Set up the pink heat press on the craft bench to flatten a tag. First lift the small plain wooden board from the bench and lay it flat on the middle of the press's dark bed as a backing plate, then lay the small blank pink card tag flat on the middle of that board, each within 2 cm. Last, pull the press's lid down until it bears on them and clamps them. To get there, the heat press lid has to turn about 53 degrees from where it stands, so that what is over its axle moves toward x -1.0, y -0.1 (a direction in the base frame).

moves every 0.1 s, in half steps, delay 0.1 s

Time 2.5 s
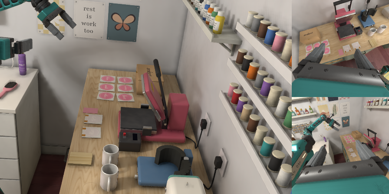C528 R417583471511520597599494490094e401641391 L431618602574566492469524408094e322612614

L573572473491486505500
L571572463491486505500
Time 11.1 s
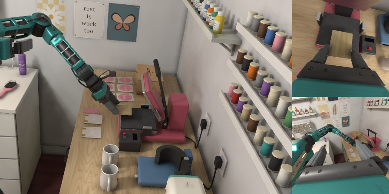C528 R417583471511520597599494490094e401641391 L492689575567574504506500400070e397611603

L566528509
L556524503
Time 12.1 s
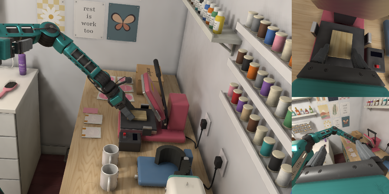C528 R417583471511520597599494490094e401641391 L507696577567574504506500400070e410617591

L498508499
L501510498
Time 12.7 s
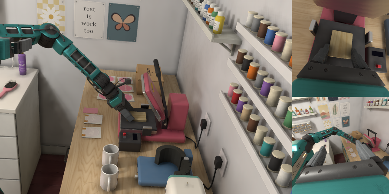C528 R417583471511519597599494490094e401641391 L507697576567574504506500400070e410618591

hold
hold
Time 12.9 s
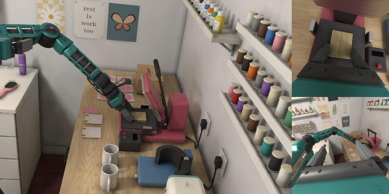C528 R417583471511520597599494490094e401641391 L507697576567574504506500400070e410618591

hold
hold
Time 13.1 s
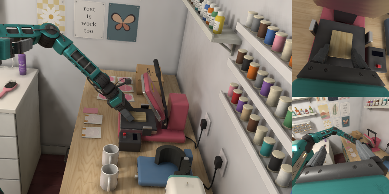C528 R417583471511520597599494490094e401641391 L507697576567574504506500400070e410618591

L500500500500500500516
hold
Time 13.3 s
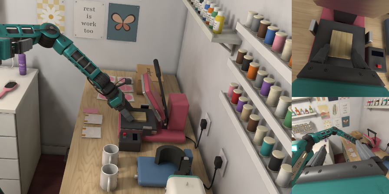C528 R417583471511520597599494490094e401641391 L507697576567574504506500400070e410618591

hold
hold
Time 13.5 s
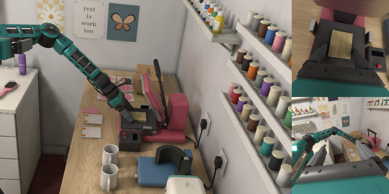C528 R417583471511520597599494490094e401641391 L507697576567574504506500400086e410618591

L496498500
L485492500
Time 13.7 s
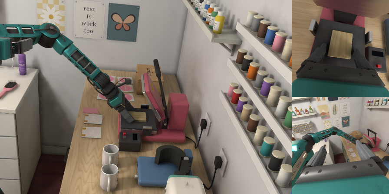C528 R417583471511520597599494490094e401641391 L507697576567574504506500400086e410618591

L470482500
L447472501
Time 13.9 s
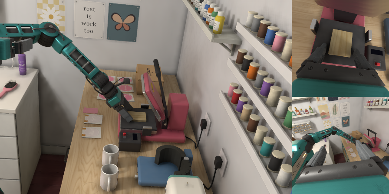C528 R417583471511520597599494490094e401641391 L504696576567574504506500400086e408617592

L427472507499498502500
L415490528
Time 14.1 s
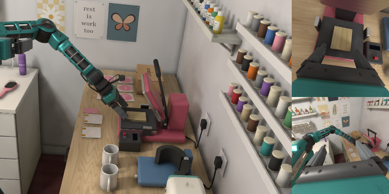C528 R417583471511519597599494490094e401641391 L498693577567574504506500400086e404615597

L411512548501500503500e431494553
L413526558
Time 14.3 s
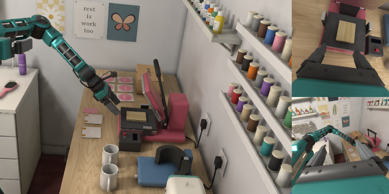C528 R417583471511519597599494490094e401641391 L488692581566575505507500400086e396614604

L415532559499500502500
L413534560498500504500
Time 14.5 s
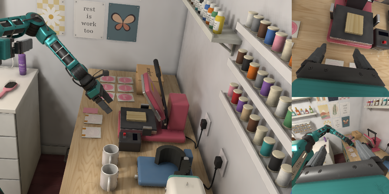C528 R417583471511519597599494490094e401641391 L478695587566575505507500400086e388614609

L414530561
L416530561501500503500
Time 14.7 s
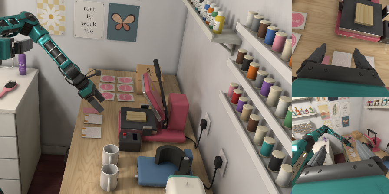C528 R417583471511520597599494490094e401641391 L469699594565576504507500400086e379615614

L420532557
L436534546
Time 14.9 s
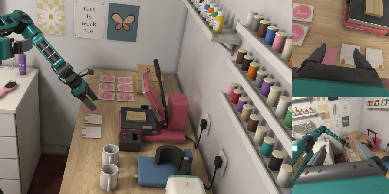C528 R417583471511519597599494490094e401641391 L459702601564576505507501400086e371615617

L455534533499500502500
L475532517
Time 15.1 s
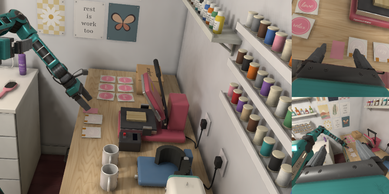C528 R417583471511520597599494490094e401641391 L453706605564576505507500400086e365615618

L490526507
L499514502
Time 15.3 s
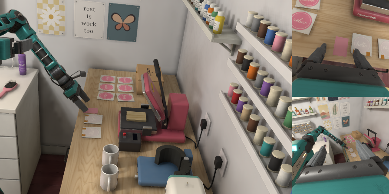C528 R417583471511520597599494490094e401641391 L451709607564577504507500400086e364616618

hold
hold
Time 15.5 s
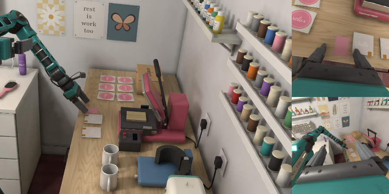C528 R417583471511520597599494490094e401641391 L451710607564577505507500400086e365616618

hold
hold
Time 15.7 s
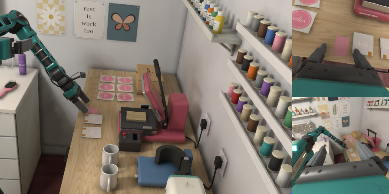C528 R417583471511520597599494490094e401641391 L451710607564577505507500400086e365616618

Le494506499
hold
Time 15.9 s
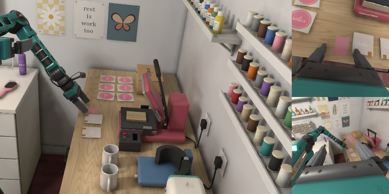C528 R417583471511520597599494490094e401641391 L451710607564577505507500400086e365616618

Re501500503 Le491508500
hold
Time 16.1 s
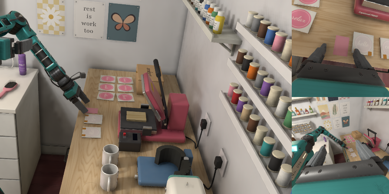C528 R417583471511520597599494490094e402641391 L451710607564577504507500400086e365617618

hold
Re498500499 Le494508499
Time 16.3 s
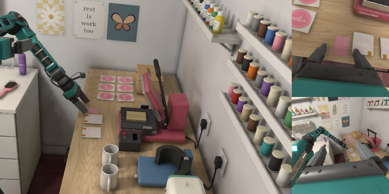C528 R417583471511520597599494490094e402641392 L451711607564577505507500400086e364618618

hold
hold
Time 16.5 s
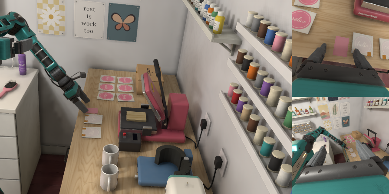C528 R417583471511520597599494490094e402641392 L451710607564577505507500400086e363618618

Le494508499
hold
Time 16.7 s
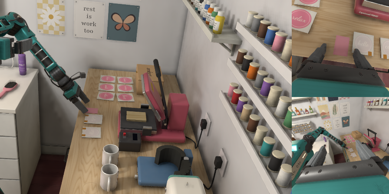C528 R417583471511520597599494490094e401641392 L451710607564577505507500400086e363619618

hold
Re499498502 Le494508499
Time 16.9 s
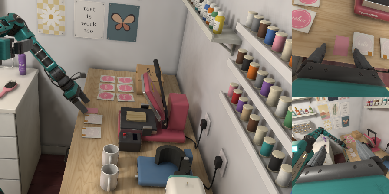C528 R417583471511520597599494490094e402641392 L451710607564577505507500400086e362620618

hold
hold
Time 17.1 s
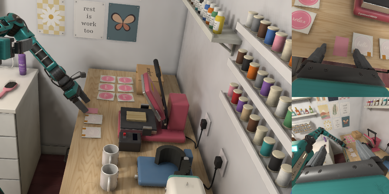C528 R417583471511520597599494490094e402641392 L451710607564577504507500400086e362620618

Le492514499
hold
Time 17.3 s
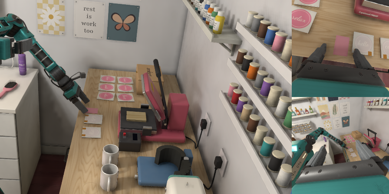C528 R417583471511520597599494490094e402641392 L451710607564577504507500400086e361621618

Le489512500
hold
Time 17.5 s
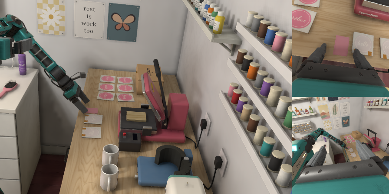C528 R417583471511519597599494490094e402641392 L451710607564577505507500400086e360622618

Le487516499
hold
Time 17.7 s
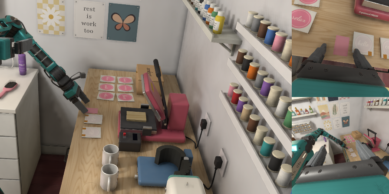C528 R417583471511520597599494490094e402641392 L451710607564577505507500400086e359623618

Le486518498
Le482526496
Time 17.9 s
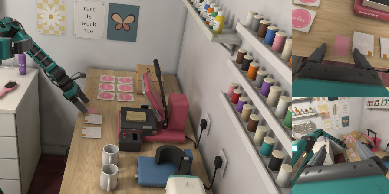C528 R417583471511520597599494490094e402641392 L451710607564577504507500400086e358625618

Le480528496
L500500500e481530494
